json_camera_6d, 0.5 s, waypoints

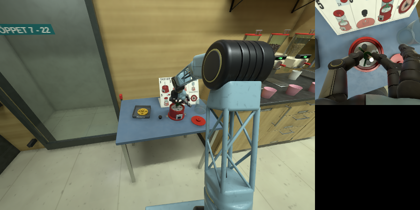R 175 -24 982, 11 47 87, 99 5 -16, 20, tips 0 -23 176, 30 95 176, 0 20 178, -30 106 171. Base. Head -6 35. Camera 701, 0 -81 -58
{"arm": {"position": [0.175, -0.024, 0.982], "rotation": [0.118, -0.879, 0.461, 0.986, 0.050, -0.157], "gripper": 0.020, "thumb": [0.000, -0.023, 0.176], "index": [0.030, 0.095, 0.176], "middle": [0.000, 0.020, 0.178], "ring": [-0.030, 0.106, 0.171]}, "base": [0.000, 0.000, 0.000], "head": [-0.096, 0.619]}

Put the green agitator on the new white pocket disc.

{"arm": {"position": [0.175, -0.028, 0.980], "rotation": [0.108, -0.879, 0.465, 0.988, 0.041, -0.152], "gripper": 0.025, "thumb": [0.000, -0.026, 0.176], "index": [0.030, 0.094, 0.176], "middle": [0.000, 0.023, 0.178], "ring": [-0.030, 0.106, 0.172]}, "base": [0.000, 0.000, 0.000], "head": [-0.096, 0.619]}
